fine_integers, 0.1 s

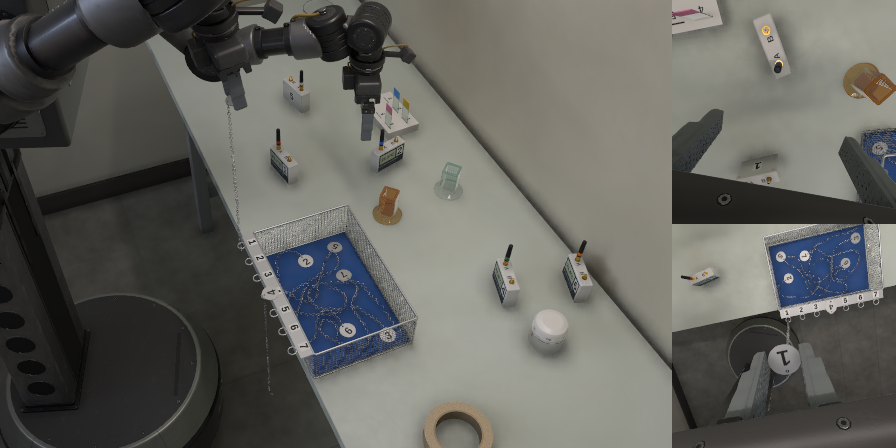R 386 -134 1209, 14 5 -99, 35 -94 1, 29. L 628 124 945, 0 0 -100, 0 -100 0, 110. Base. Camera 435 -1095 1956, 8 67 -74, 100 -9 3
38570,-13439,120909,-30634,-5512,-2351,2904,62844,12387,94541,-31415,1,4,11000,0,0,0

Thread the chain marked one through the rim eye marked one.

38802,-13515,119500,-30632,-5513,-2289,2424,62845,12386,94552,-31415,1,6,11000,-6,0,0
